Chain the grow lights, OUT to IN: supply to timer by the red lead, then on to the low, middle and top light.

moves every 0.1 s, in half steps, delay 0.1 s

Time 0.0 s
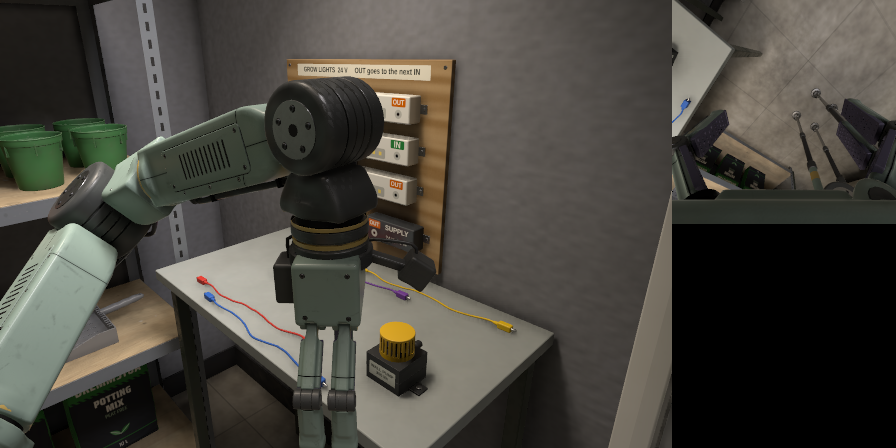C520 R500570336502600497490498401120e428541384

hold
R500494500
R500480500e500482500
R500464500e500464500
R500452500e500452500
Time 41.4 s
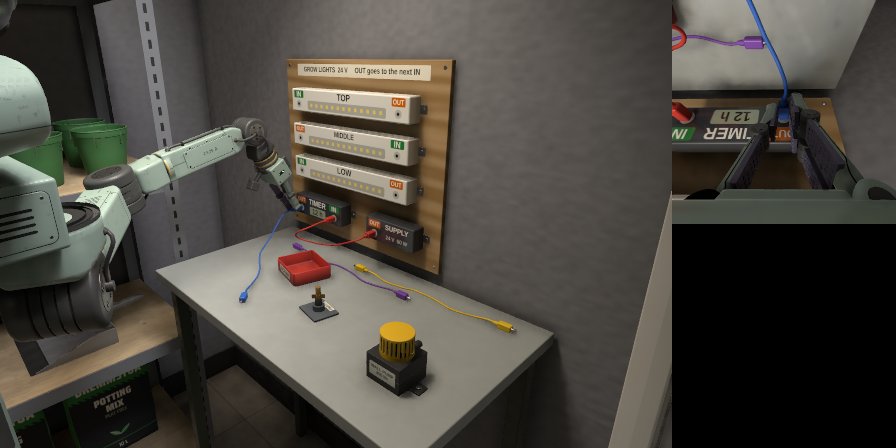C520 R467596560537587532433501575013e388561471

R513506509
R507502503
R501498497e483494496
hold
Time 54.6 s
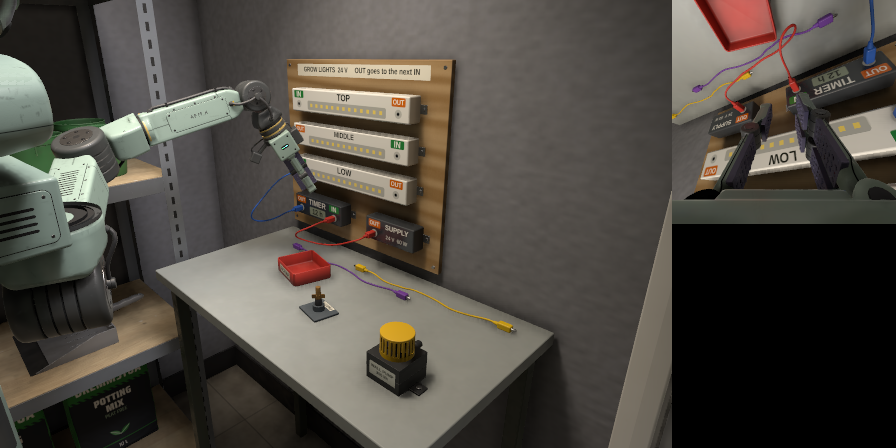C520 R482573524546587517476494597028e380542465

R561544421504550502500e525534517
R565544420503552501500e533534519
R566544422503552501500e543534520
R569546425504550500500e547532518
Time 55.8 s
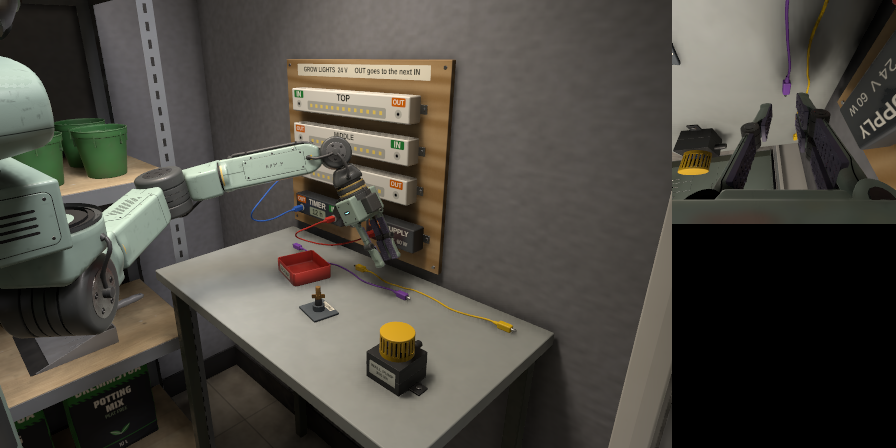C520 R525603480542588477570485570028e413563473

R513536499
R503518501
hold
hold
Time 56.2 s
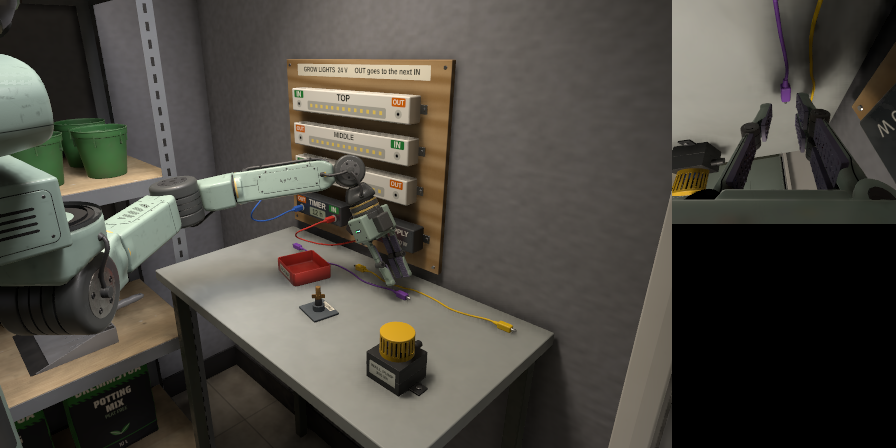C520 R530611478541588475574485566028e417567473

hold
hold
R502514503
R506528506
R506534506500498500500
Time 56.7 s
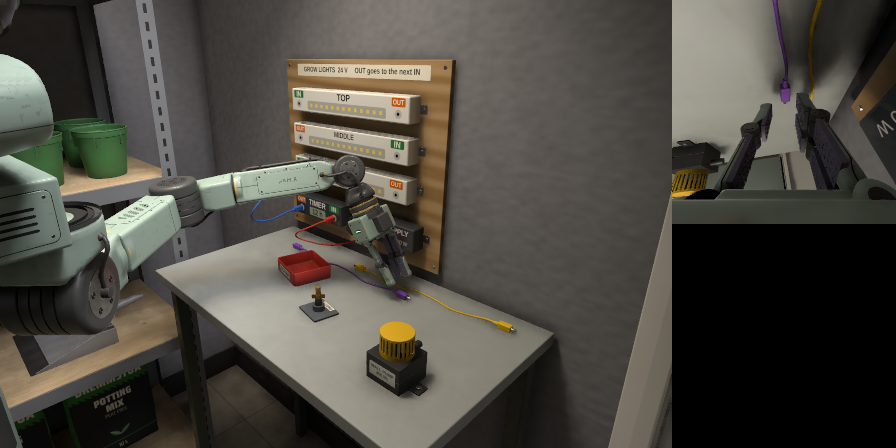C520 R530612479541588475573484566028e417568473

R505532504
R502524503
R501518502
R501510502
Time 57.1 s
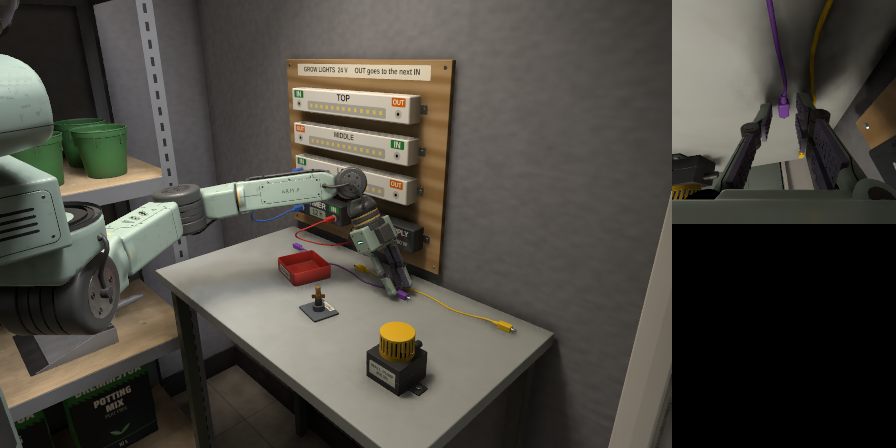C520 R531619480541588476573484567028e418571473

hold
hold
R501500497500500500472
hold
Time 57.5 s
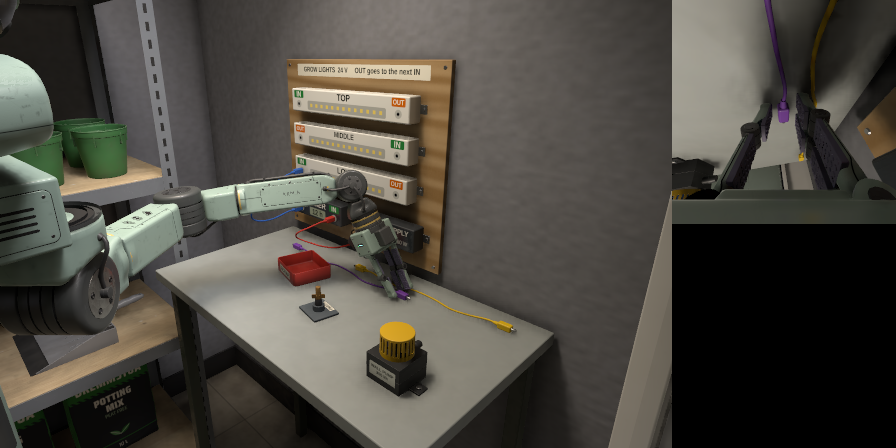C520 R531620480541588476573484567028e418572473

R500500500
hold
hold
hold
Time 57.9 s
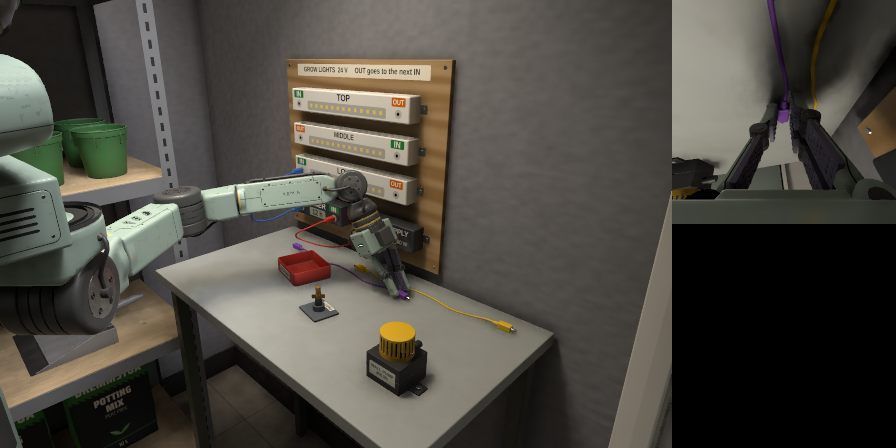C520 R531620480541588476573484567014e418572473

hold
hold
hold
hold
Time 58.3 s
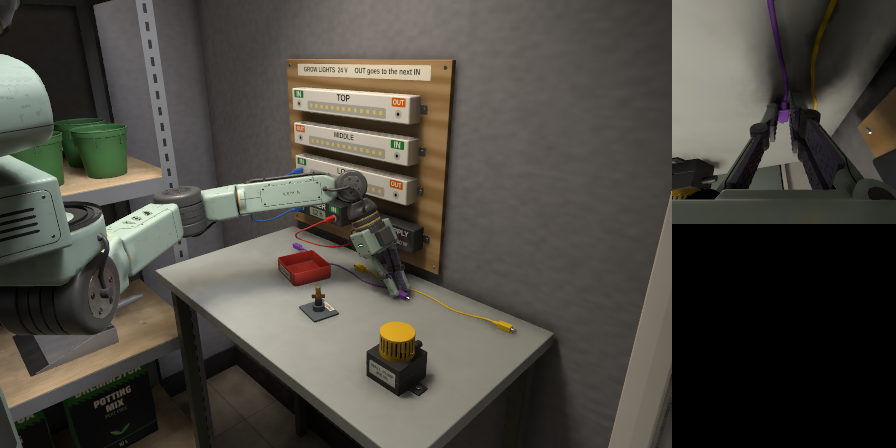C520 R531620480541588476573484567013e418572473

R500478500e501480502
R503452498
R516432485500492500500
R536428467498482501500
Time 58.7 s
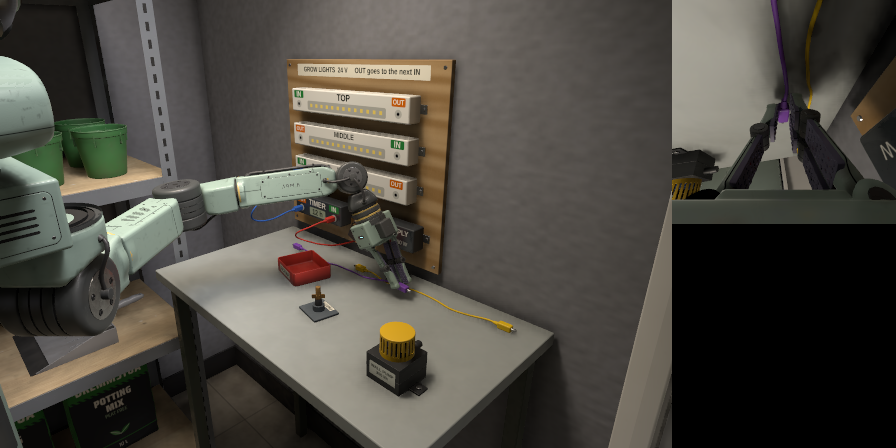C520 R532613479541588476572484567013e418569473

R554428454501474502500e540442491
R563434446501470502500e546438487
R567436441501468502500e550440482
R570440439500468500500e559442477
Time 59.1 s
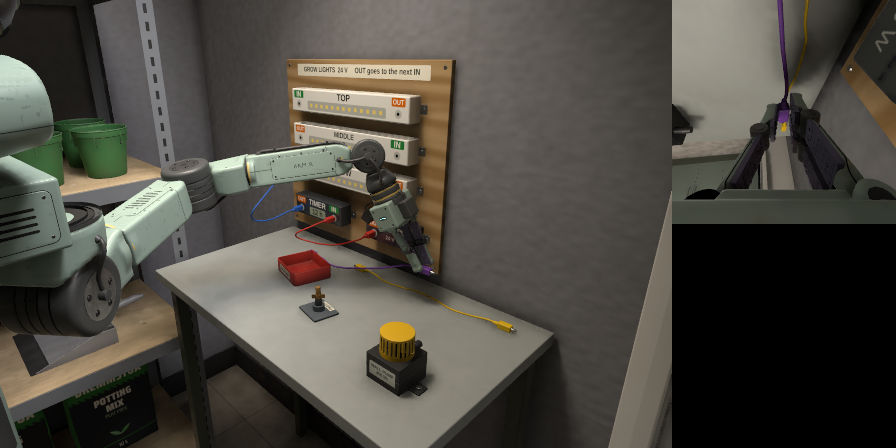C520 R543599469544589485558485580013e426558471

R569444441500466500500e560444471
R569444441500466500500e566446465
R570442439500466500500e568446459
R568444440500466500500e571450452
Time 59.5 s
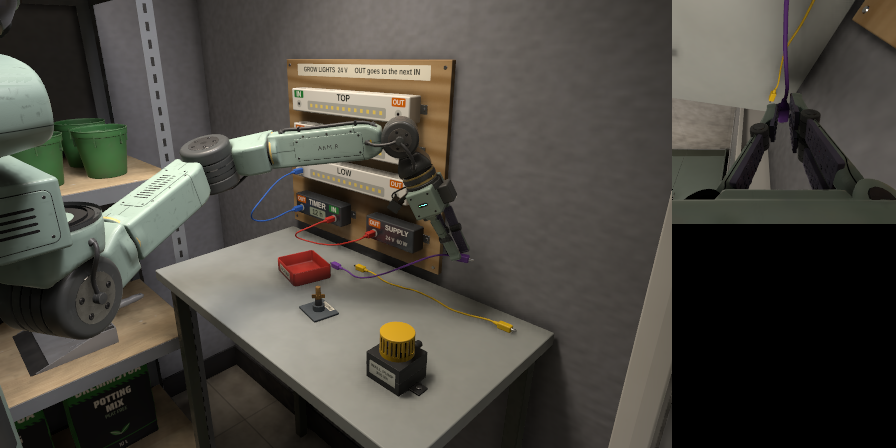C520 R558587456545589496537486592013e439546465

R571440436502466499500e580464447
R568440440502468499500e580478444
R567438441501468497500e581488441
R565436442501468497500e580490432
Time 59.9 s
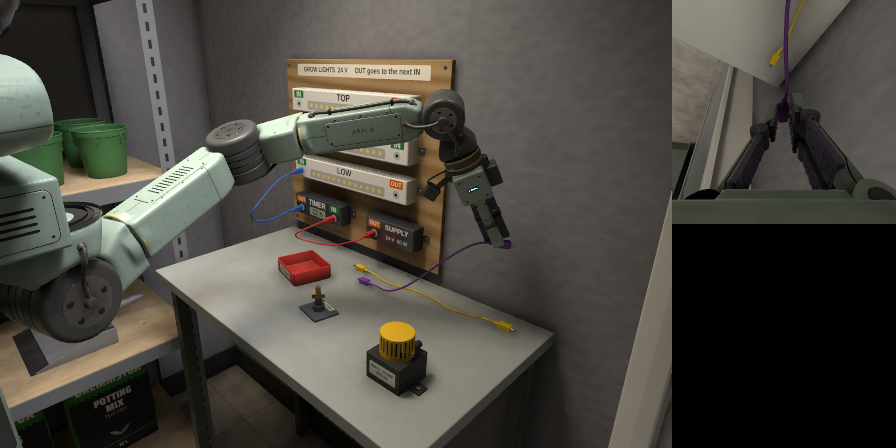C520 R573574443545589507514485598013e455538454

R563432443501470494500e576486425
R560428445503472493500e571486419
R548418453504470491500e563486420
R528416466504470488500e542478433
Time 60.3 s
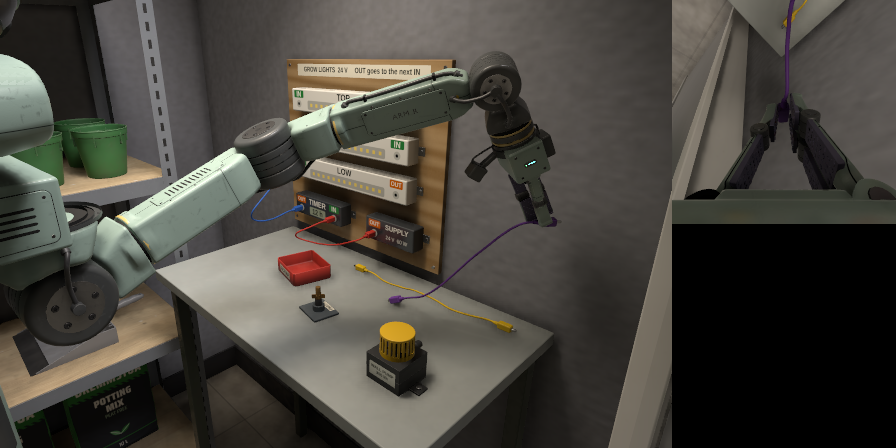C520 R586559431545588517492485598013e472535438

R486428497504470488500e499484487
R444446531502472489500e462488541
R418478557497476492500e435496577
R411504562495482496500e427502582
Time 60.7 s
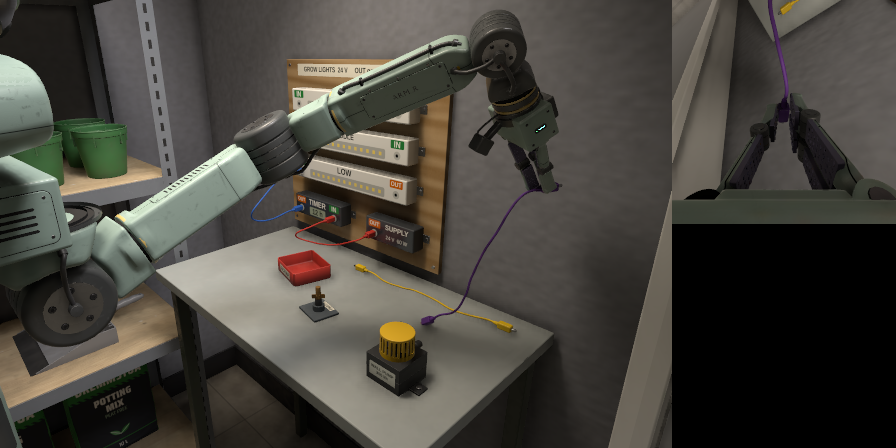C520 R580545433548583529470484594013e473532434

R408520564494482502500e422508578
R410524563494482502500e429512567
R411530564492482503500e426516562
R412532563493484504500e424518556
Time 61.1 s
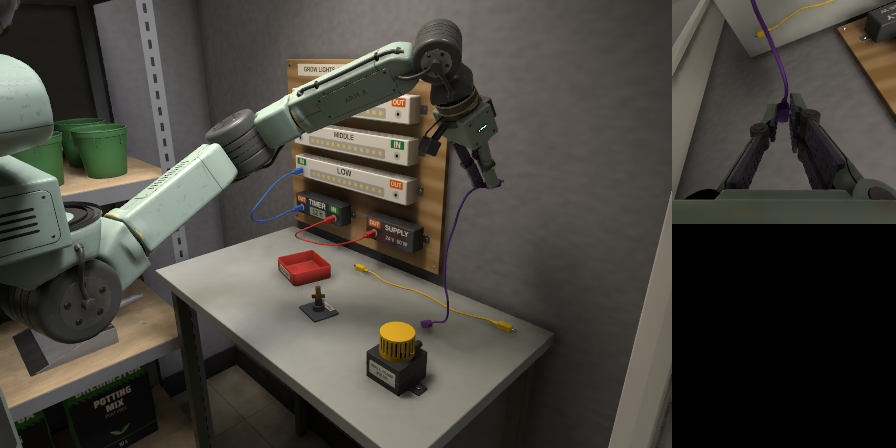C520 R562548446545583532457488589013e458533450

R409536565493484504500e422520552
R412534563492484503500e423522547
R415536564491482504500e426524540
R413538565491482504500e421526536
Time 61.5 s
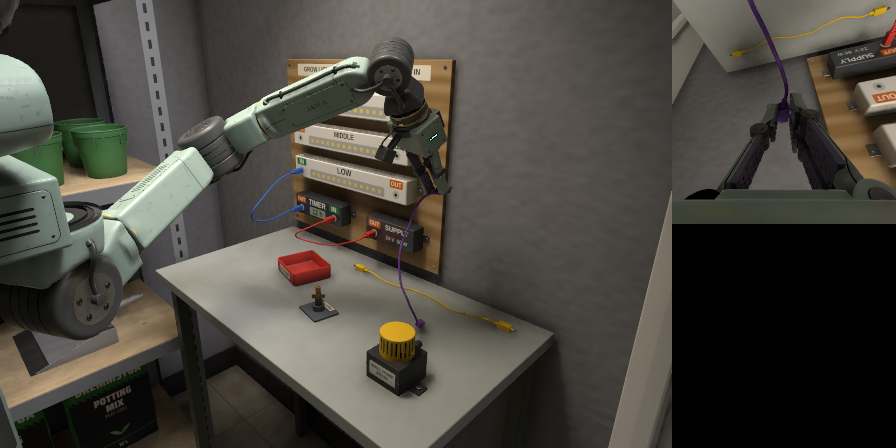C520 R543555459540586533446492584013e441538461

R416538566492482503500e417516530
R419536566491482501500e418512524
R421538570491482501500e423520521
R431538570491484501500e437528517
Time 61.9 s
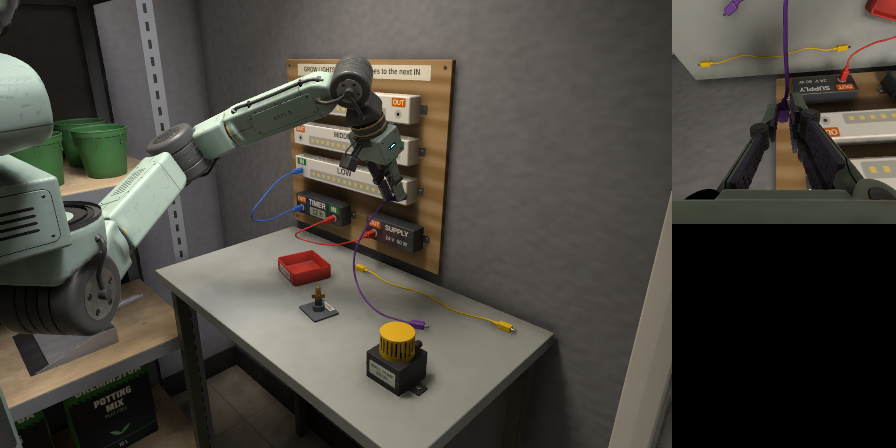C520 R526563473535588533435497576013e424542468

R456530576494486502500e462524510
R489520571496490500500e492518505
R515512557498494501500e514506500
R526504538
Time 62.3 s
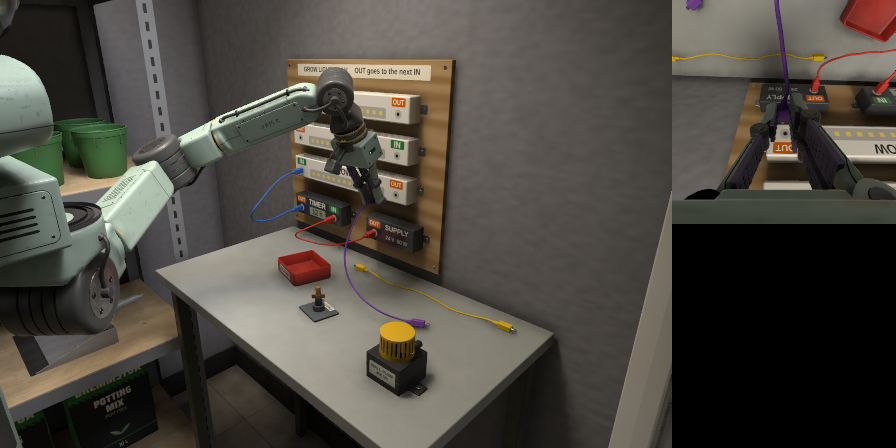C520 R519569488531590531429500570013e415547471

R519500519
hold
hold
R500498500
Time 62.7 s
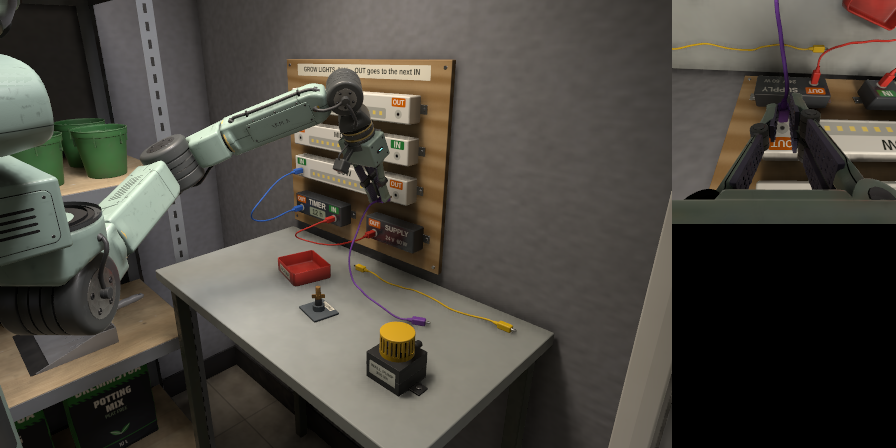C520 R522569492531590532428500570013e419547470

R503498501
R506500506
R511500510
R512500511
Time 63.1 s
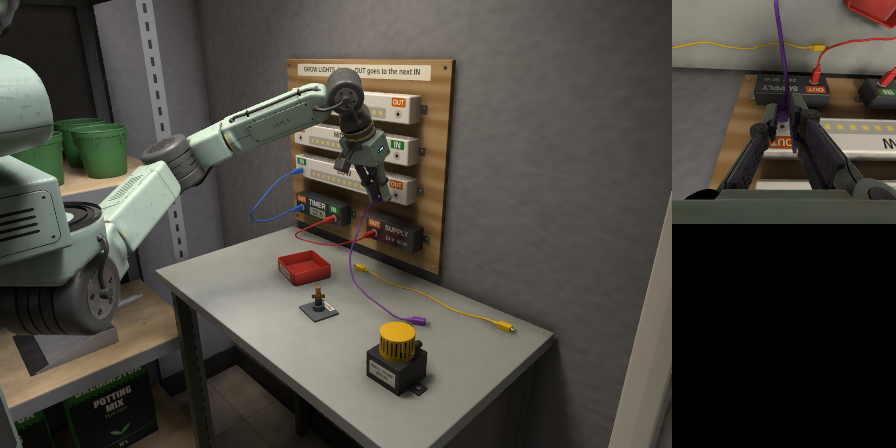C520 R523569493531590532428500570013e419547470

R512500511
R511500510
R508500509
R509502506
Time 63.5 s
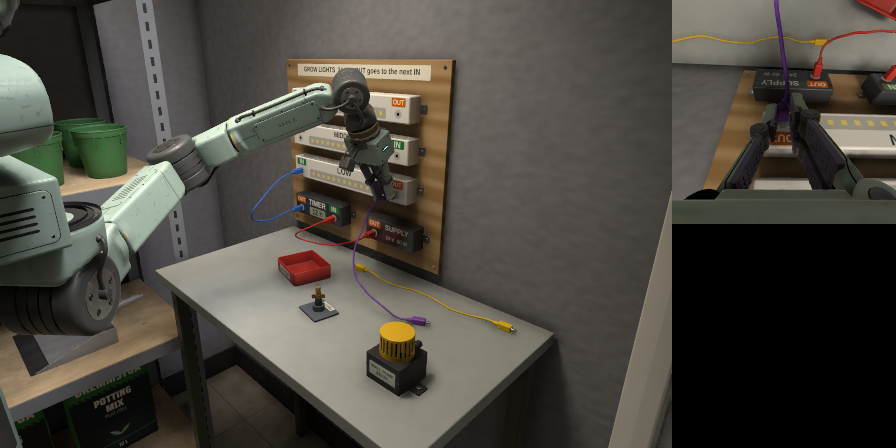C520 R525569495531590532428500570013e422547470

R510504508
R511504510
R512506511
R513508513
